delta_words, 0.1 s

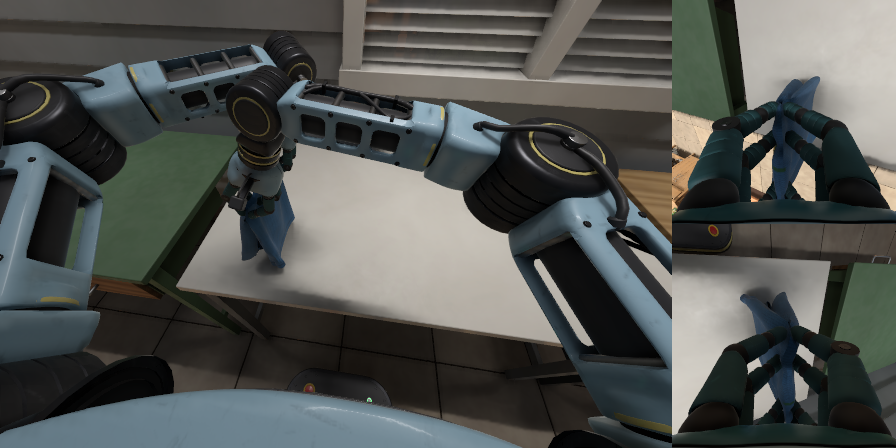R -165 332 304, -35 93 9, -92 -36 12, 1, tips 18 -4 130, 19 14 131, -19 12 131, -19 -6 131. L -150 333 434, -35 93 7, 93 35 -11, 1, tips 18 6 130, 19 -12 132, -19 -11 131, -19 8 130. Base. Head 8 52. Camera 578, 0 79 61, 100 0 0

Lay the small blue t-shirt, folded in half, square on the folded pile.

R left 16 up 24 away 3 tipaway 1 tipleft 3 close 1t500524484i500463476m500461473r500534474 L left 17 up 24 away 3 ccw 1 tipleft 3 close 1t500476484i500539473m500537473r500465475 B500500500
